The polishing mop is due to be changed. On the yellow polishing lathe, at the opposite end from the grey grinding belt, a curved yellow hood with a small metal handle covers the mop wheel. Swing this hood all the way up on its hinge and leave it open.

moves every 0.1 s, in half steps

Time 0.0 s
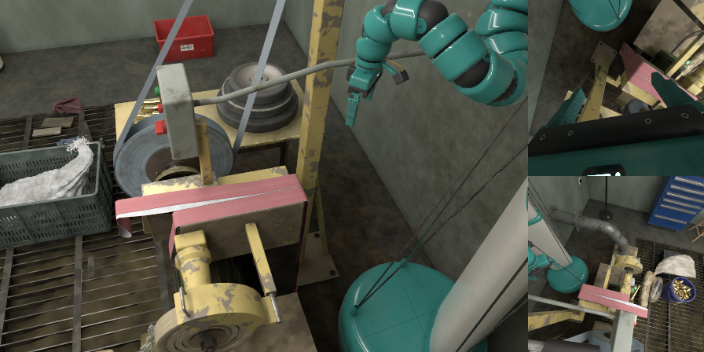C546 R559671471500600500450500414110e597614433

R501500498500500500460
R493496490499502502460
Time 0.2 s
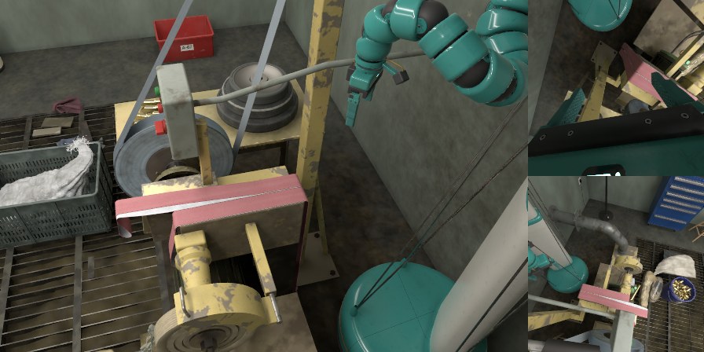C546 R559671470500600500450500414110e598614433

R481490479495504506460
R467484461493506510500
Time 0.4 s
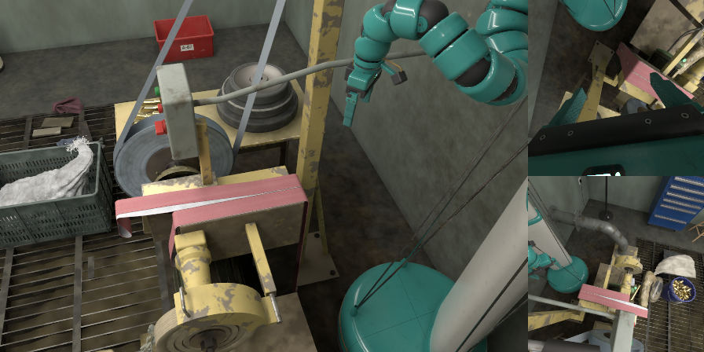C546 R556670468497600498448497415095e597613432

R453480446489508515460
R441474435485510517460
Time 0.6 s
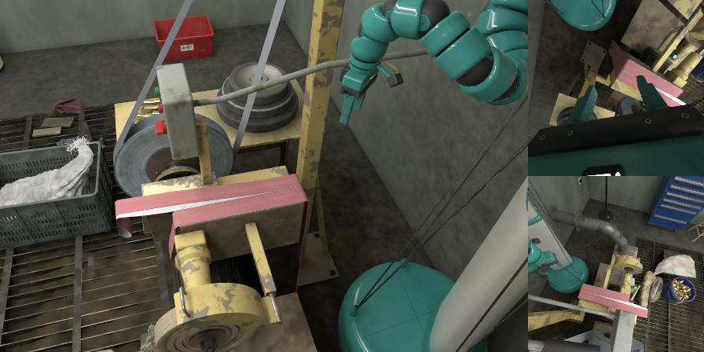C546 R550668461491599494446490417055e597612431

R434468427483512517463
R430464422481512516500
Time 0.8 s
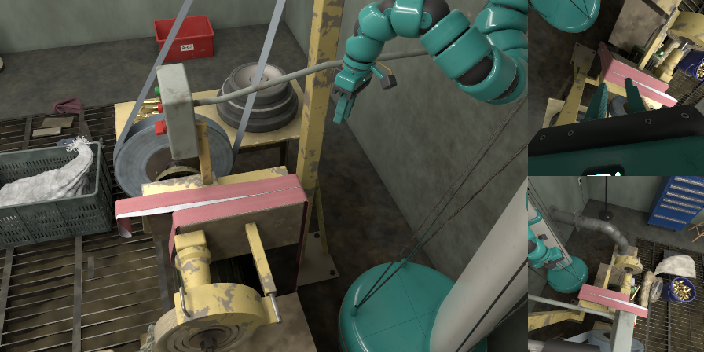C546 R543664453485598488443482420029e596611430

R429462421481512516500
R426460421480512517500
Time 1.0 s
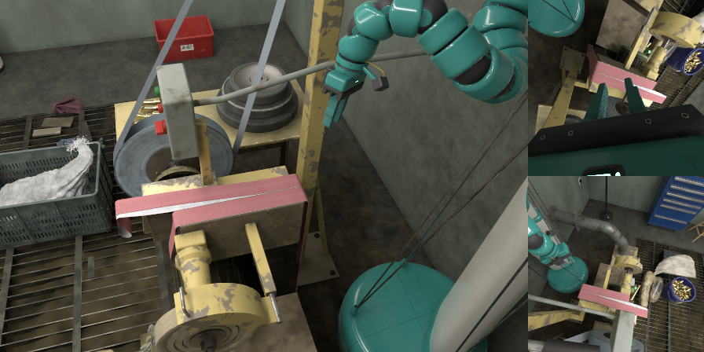C546 R535660445480596483440474424029e595610430

R426462421480512520500e483518500
R428462423480512520500e482530501
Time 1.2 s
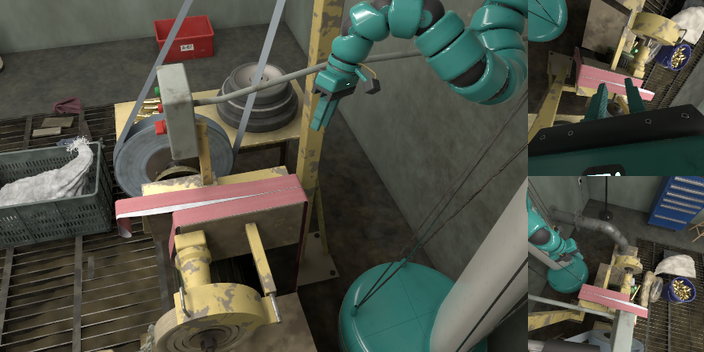C546 R527656436472593477439465429029e593611430

R429462421480512520500e482530501
R429462421480514520500e482518501
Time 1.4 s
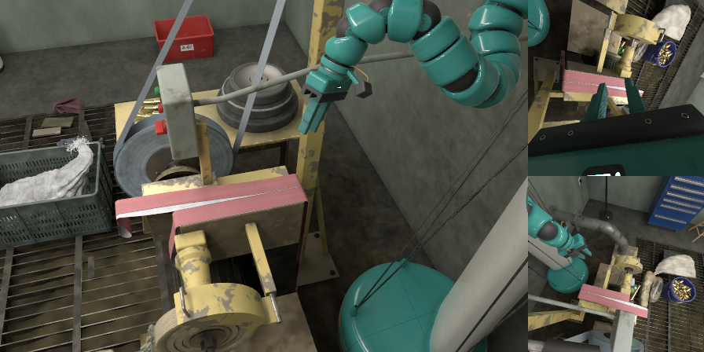C546 R519652428465589472439456435029e590614430

R430462422481512519500e483510503
R429462424480512520500
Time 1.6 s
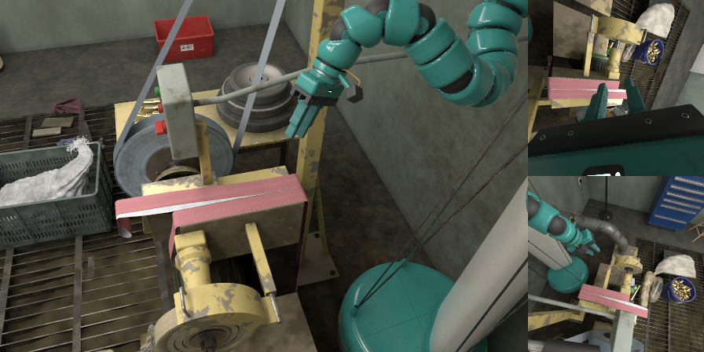C546 R514649422460586470439450439029e588615430

R429462424480512520500
R428460425479514522500
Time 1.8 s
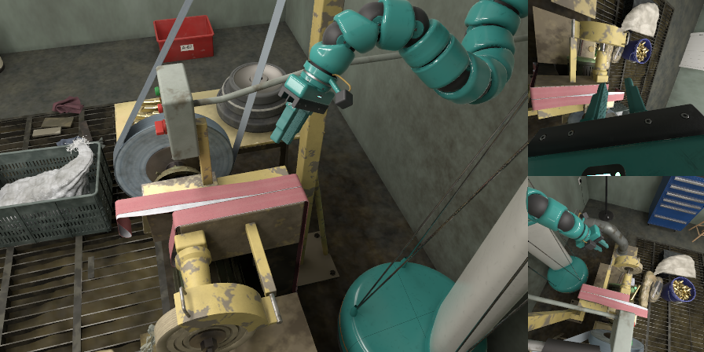C546 R504644411451580465440440447029e586614429

R429460424479514522500
R429460424480512520500
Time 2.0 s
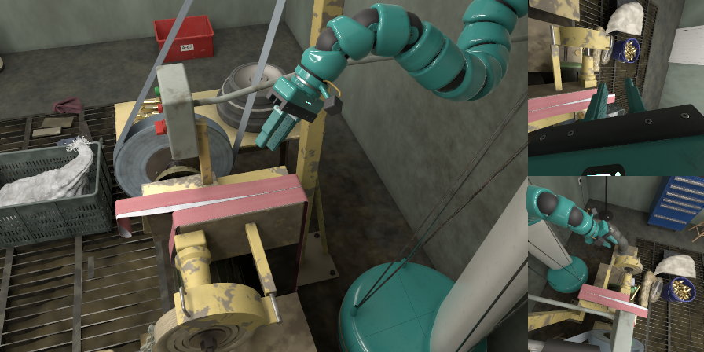C546 R496640403444574463441433454029e584614429

R429458424480512520500
R430456427479512522500
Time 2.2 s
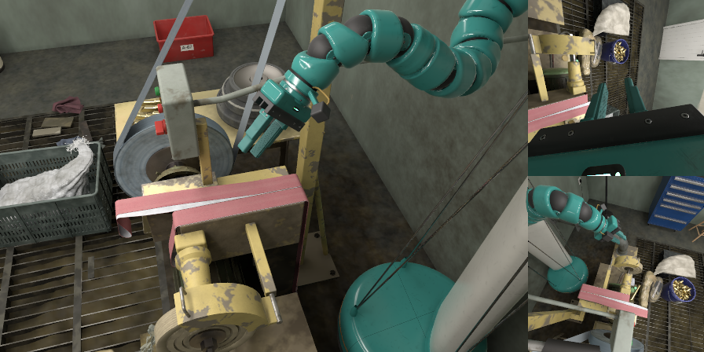C546 R488636395438568461444427462029e580613430

R431458428477512521500e448530497
R431458428479512519500
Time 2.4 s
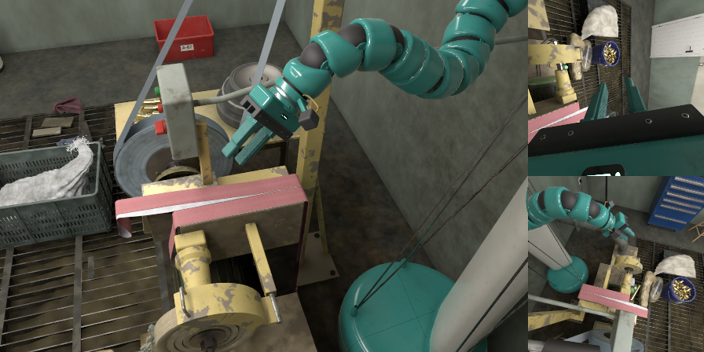C546 R481633387432561459447421469029e574615430

R426450421479514522500
R433460429480512520500
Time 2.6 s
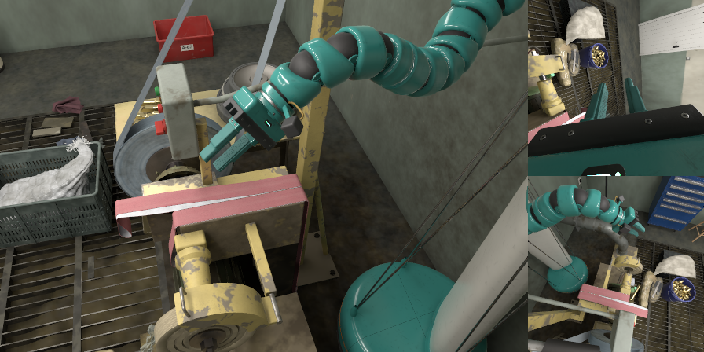C546 R473628379426554459451416477029e567614429

R443466436481510519500
R454468447485508517500
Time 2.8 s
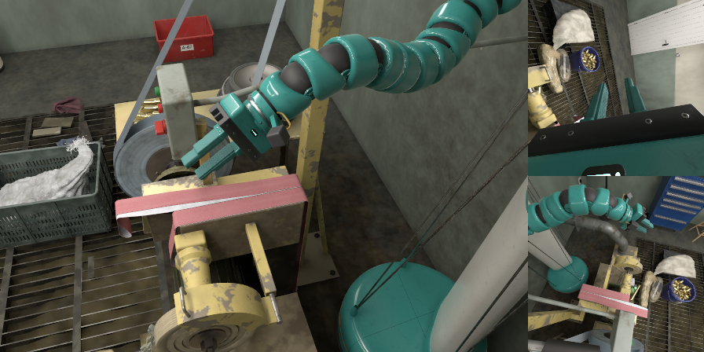C546 R468625374423548459454413483029e562612428

R468474462489506512500
R481482479492504507500
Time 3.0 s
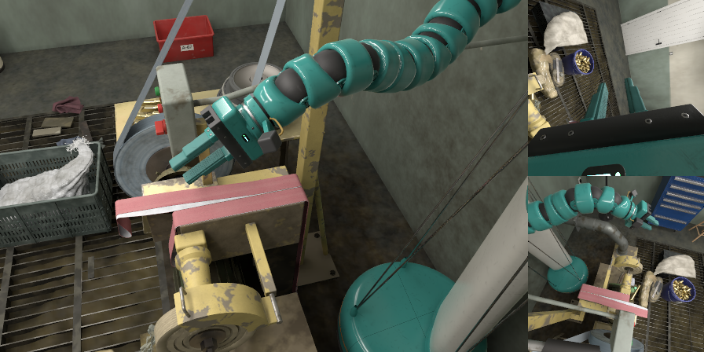C546 R464623369420544459458410488029e559610427

hold
hold
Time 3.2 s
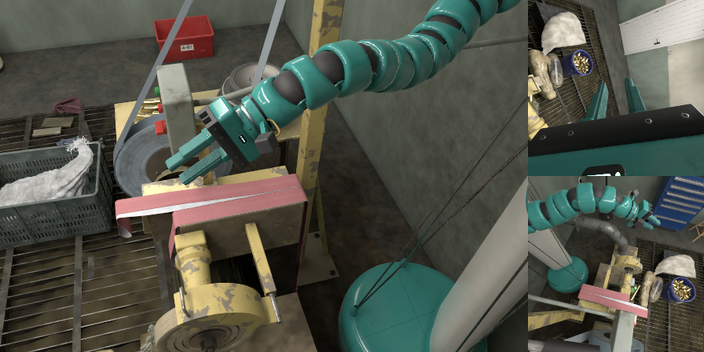C546 R462622368419542460458410489029e558609426

hold
hold
hold
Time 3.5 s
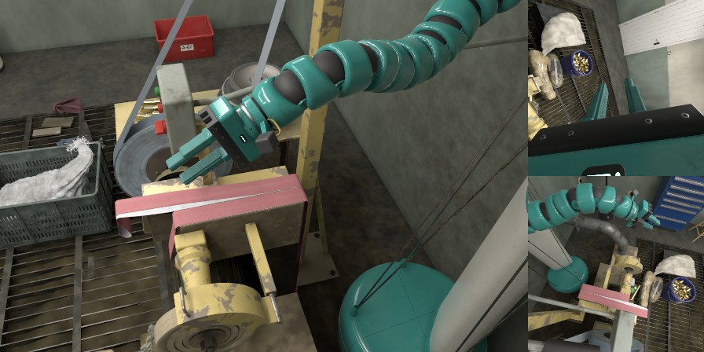C546 R463622368419542459459410489029e558610426

hold
R507496498
R507496498
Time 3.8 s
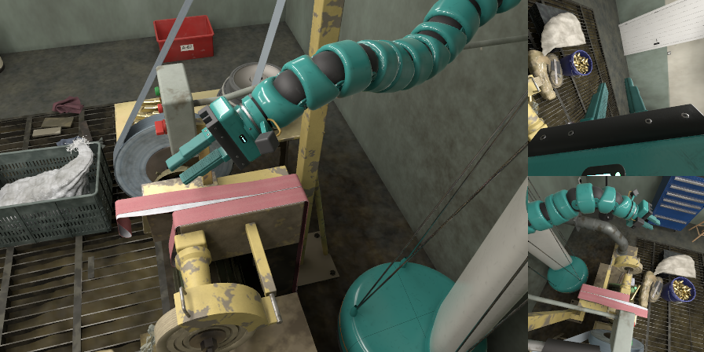C546 R463622368419542459459410489029e558610426

hold
hold
hold
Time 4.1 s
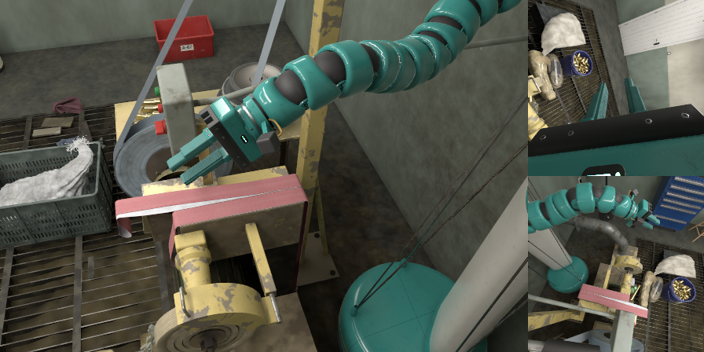C546 R463622368419542459459410489029e558610426

R503502500
R503508500e500512500
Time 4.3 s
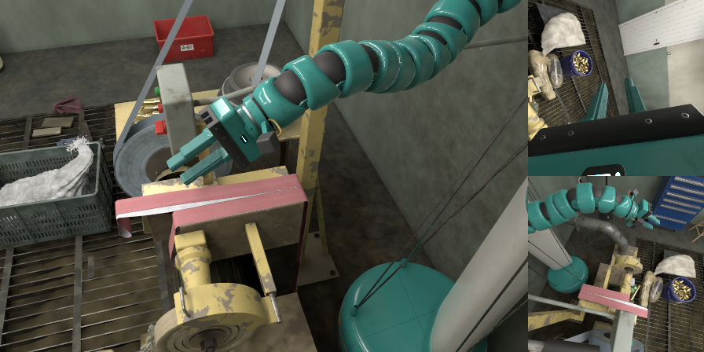C546 R463622368419542459459410489029e558610426

R503516500e502518501
R503524500e502526501
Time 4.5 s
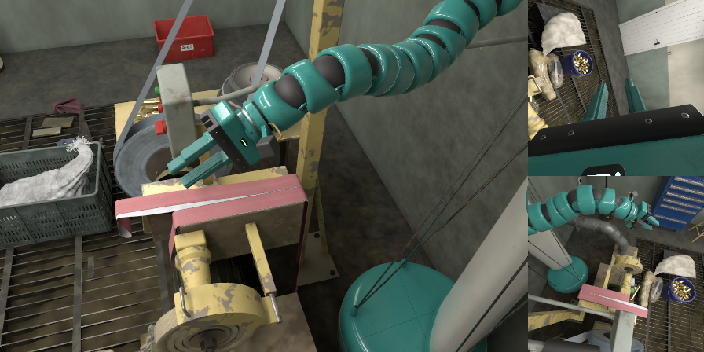C546 R463624368419542459459410489029e558612426

R503528500e503532500
R504536501e502540501
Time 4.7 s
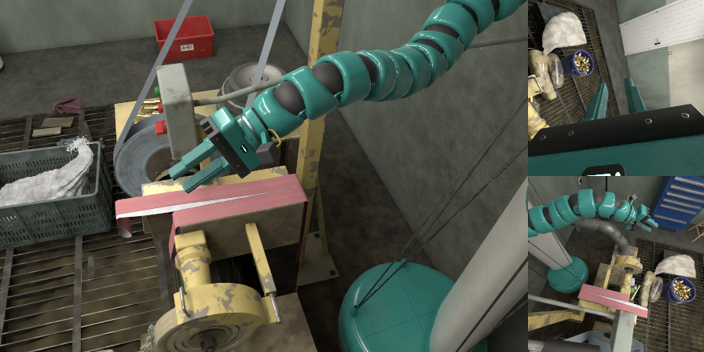C546 R463627368419542459459410489029e558616426

R503542500e502544501
R503548500e502550501
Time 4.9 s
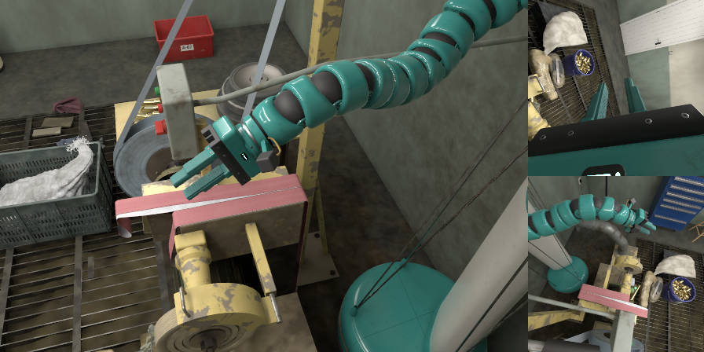C546 R463633368419542459459410489029e558620426

R503552500e502552501
R503550500e502550501
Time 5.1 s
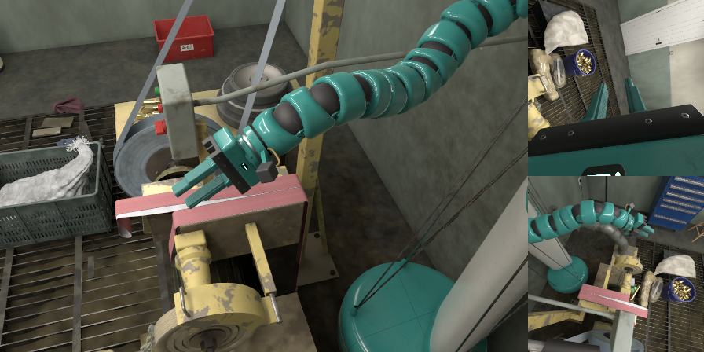C546 R463638368419542459459410489029e559626426

R503544500e502548501
R504542501e502546501
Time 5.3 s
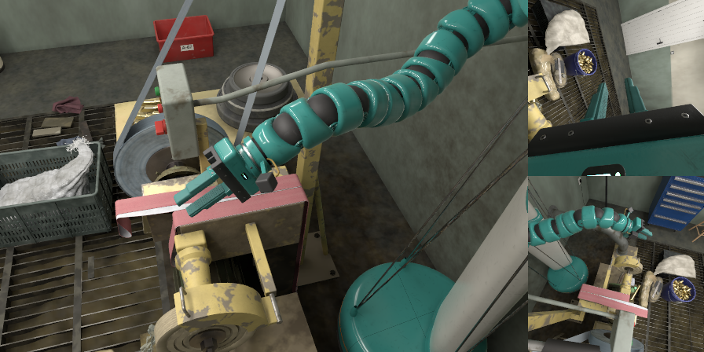C546 R463642368419542459459410489029e559631426

R504544501e502546501
R503546500e499548502
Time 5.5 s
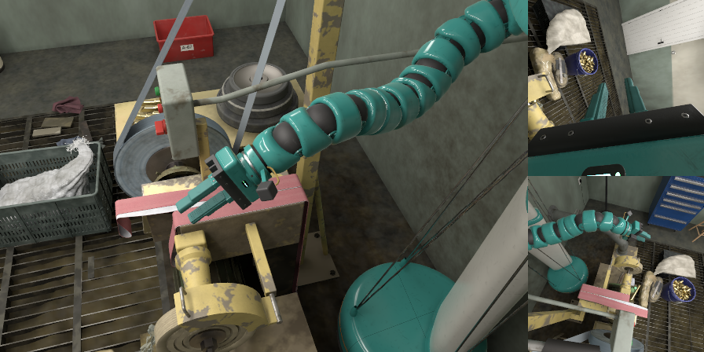C546 R463649368419542459459410489029e559636426

R503544500e500546500
R503540500e500544500
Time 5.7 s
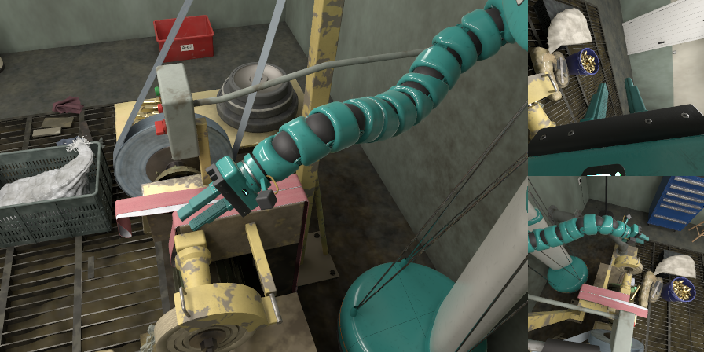C546 R463654368419542459459410489029e559641426

R503538500e500544500
R503542500e500546500
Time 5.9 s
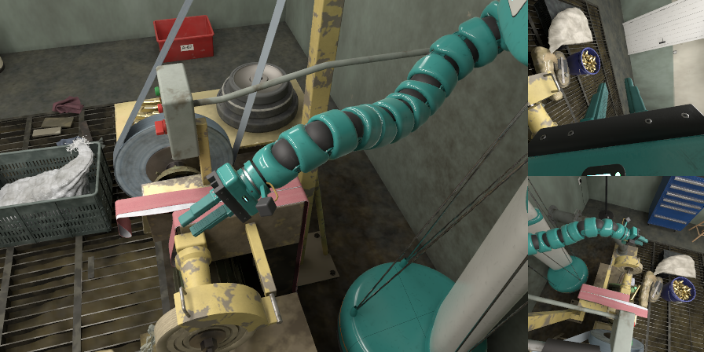C546 R463658368419542459459410489029e559646426

R503544500e502546501
R503546500e500546503
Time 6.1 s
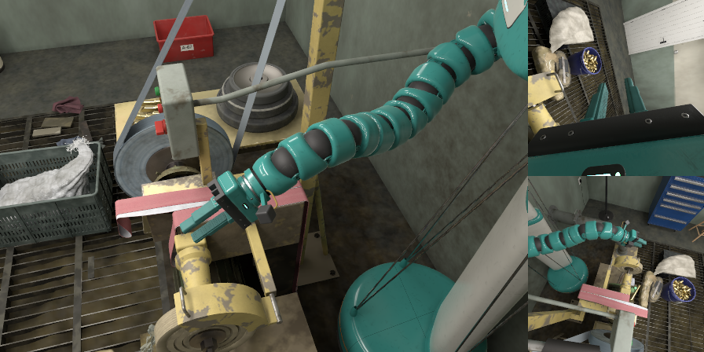C546 R463662368419542459459410489029e559651426

R503544500e502548501
R503544500e500548500
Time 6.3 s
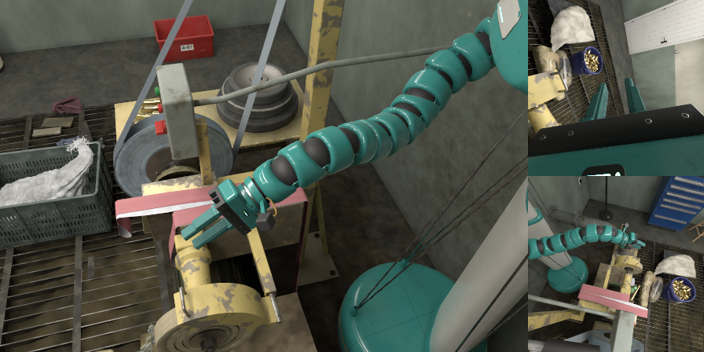C546 R463669368419542459459410489029e559656426

R503544500e502548501
R502544501e500546503
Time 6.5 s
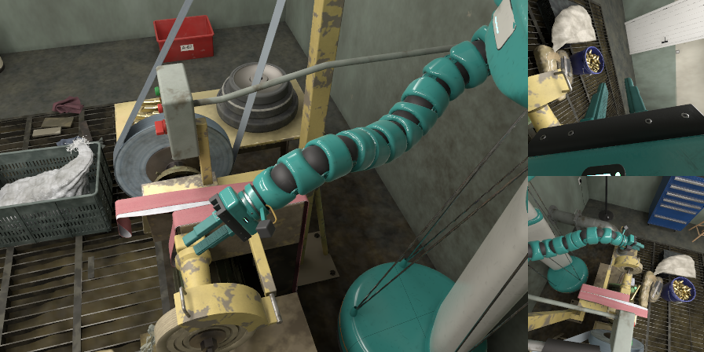C546 R463674368419542459459410489029e559661426

R502544501e500546503
R503544500e500546500
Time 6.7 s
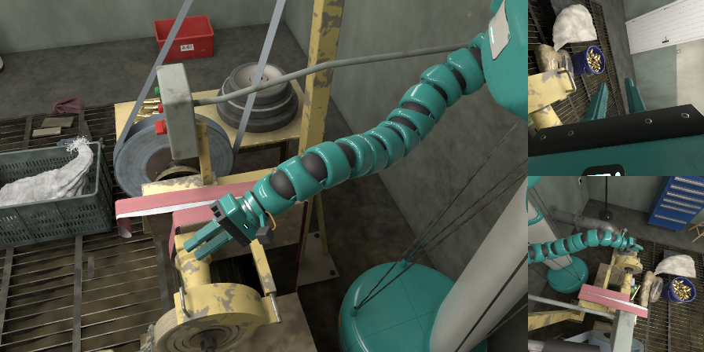C546 R463679368419542459459410489029e559666426

R503542500e500546500
R503540500e500546500
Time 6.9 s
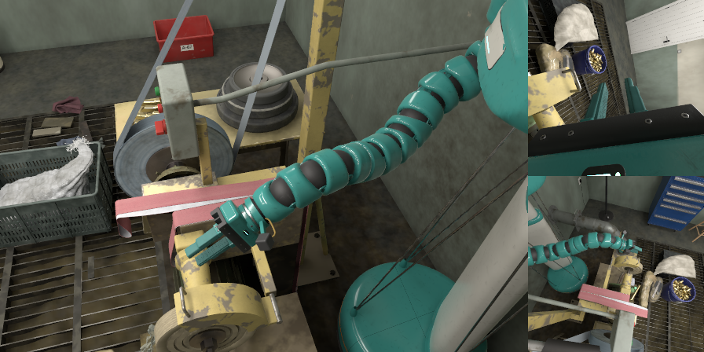C546 R463683368419542459459410489029e559671426

R503542500e502546501
R503546500e502546501
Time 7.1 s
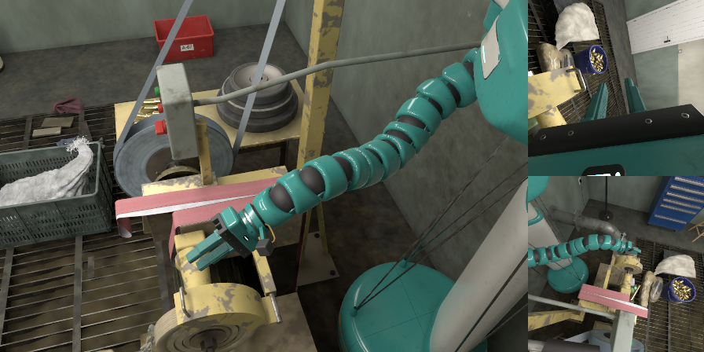C546 R463688368419542459459410489029e559676426

R503544500e502546501
R503542500e500546500
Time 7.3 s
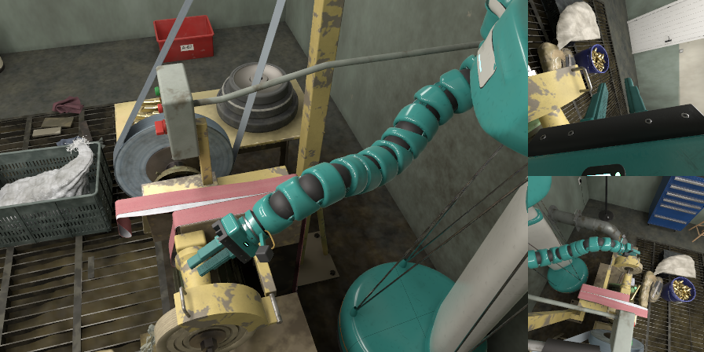C546 R463692368419542459459410489029e559681426

R503542500e500546500
R503544500e502546501
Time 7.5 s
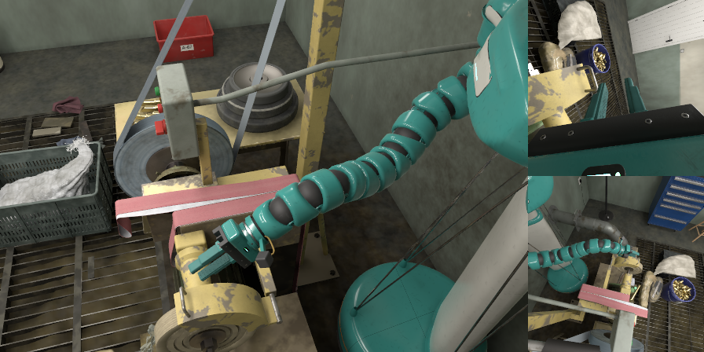C546 R463698368419542459459410489029e559686426

R503544500e502546501
R502542501e500546500
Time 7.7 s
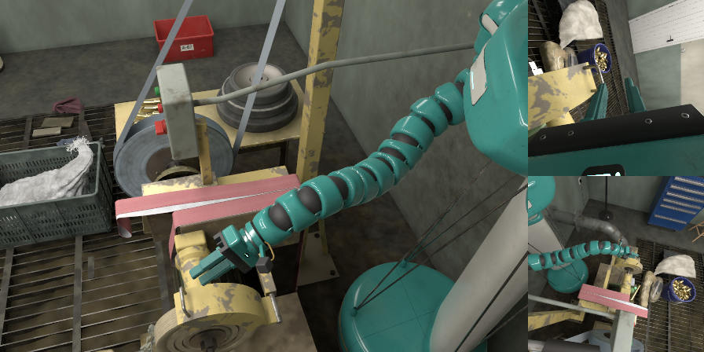C546 R463702368419542459459410489029e559691426

R502536501e500542500
R503528500e499536502
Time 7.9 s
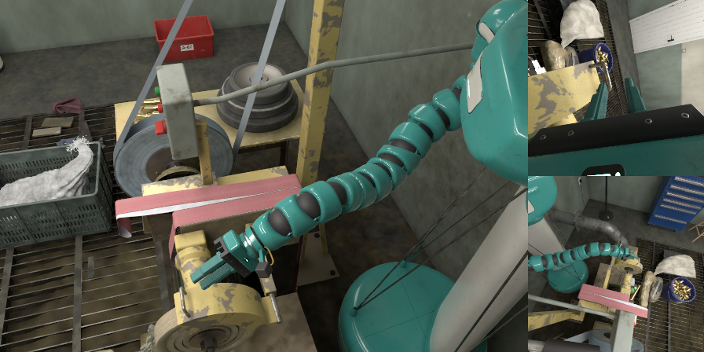C546 R463708368419542459459410489029e559695426

R503522500e498528499
R503516500
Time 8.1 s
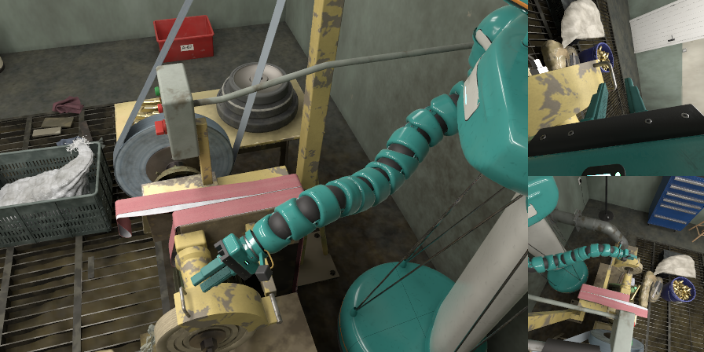C546 R463710368419542459459410489029e558699426

R503508500e502510501
R503504500
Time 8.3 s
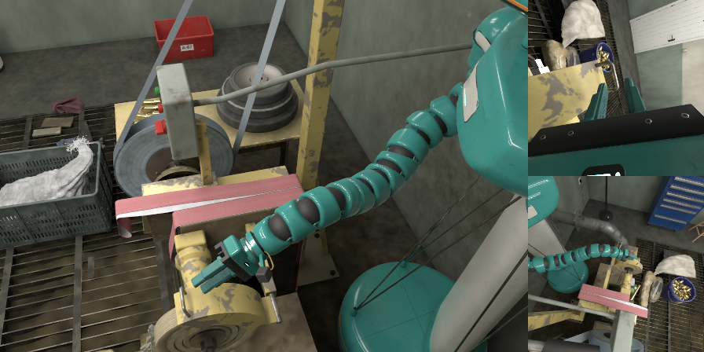C546 R463711368419542459459410489029e559700426

hold
hold
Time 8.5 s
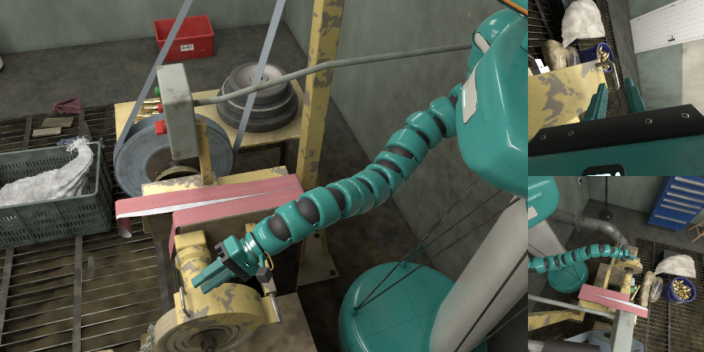C546 R463712368419542459459410489029e558700426

hold
R489508492
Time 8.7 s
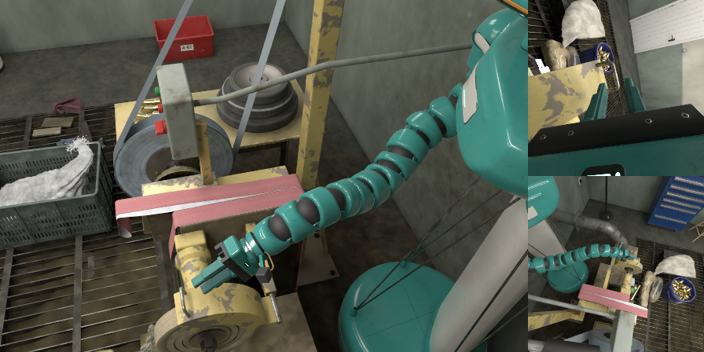C546 R463712368419542459459410489029e559700426

R473516486
R464520481
